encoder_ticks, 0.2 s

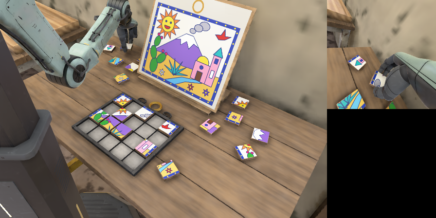R joints 24 16 93 10 -74 -16, 650 -190 52, 0 0 -100, 99 -13 0, 47, tips 20 22 148, 31 89 150, 8 89 149, -13 50 68. Torso joints 708. Base. Camera -468 -369 674, 73 0 -68, 0 -100 0
2315,2234,3108,2164,1210,1868,47,20,22,148,31,89,150,8,89,149,-13,50,68,708,0,0,2048

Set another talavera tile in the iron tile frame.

2287,2170,3216,2068,1178,2019,33,20,35,146,31,83,149,8,83,148,-13,52,68,708,0,0,2048
